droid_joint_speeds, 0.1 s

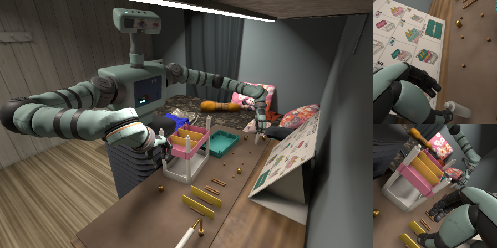R joints 64 87 -52 96 161 -89 -46, 448 -306 1034, 0 9 -100, -3 100 9, 30, tips 13 18 104, 18 61 105, 4 61 105. L joints 55 63 -45 73 120 -68 -25, 582 321 900, 0 0 -100, -60 80 0, 33, tips 13 -17 104, 18 -62 106, 4 -62 105. Torso joints 248. Base. Camera 776 -617 1374, -53 73 -44, 82 58 -2

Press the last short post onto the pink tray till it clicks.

[0.00, 0.00, 0.00, 0.00, 0.00, 0.00, 0.00, 0.62, 0.000, 0.000, 0.000, 0.000, 0.000, 0.000, 0.000, 0.000, 0.000, 0.00, 0.00, 0.00, 0.00, 0.00, 0.00, 0.00, 0.59, 0.000, 0.000, 0.000, 0.000, 0.000, 0.000, 0.000, 0.000, 0.000, 0.000, 0.000, 0.000, 0.00]
